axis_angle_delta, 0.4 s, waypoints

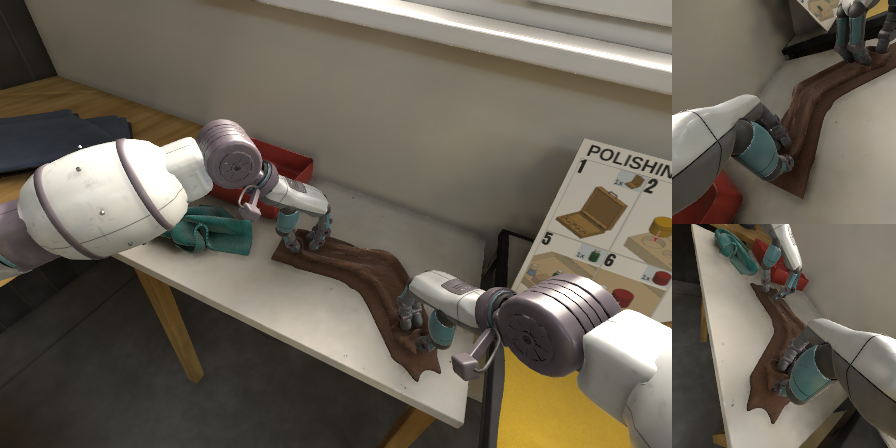R 667 -222 28, 2 2 -100, 71 71 3, 18, tips 21 39 153, 30 77 155, 6 77 155. L 754 42 28, 3 -3 -100, -77 64 -4, 18, tips 21 -39 153, 31 -76 155, 6 -80 154. Base. Camera 335 -158 514, 70 23 -68, 40 -91 11

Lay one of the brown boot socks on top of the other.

right position: -1.3 -1.2 0.0; gripper: 4.3; thumb: 0.0 -1.3 0.0; index: 0.0 1.2 0.0; middle: 0.0 1.2 0.0
left position: -1.3 1.2 0.1; gripper: 4.3; thumb: 0.1 1.3 0.1; index: -0.1 -1.3 0.0; middle: -0.1 -0.8 0.0
base: 0.0 0.0 0.0
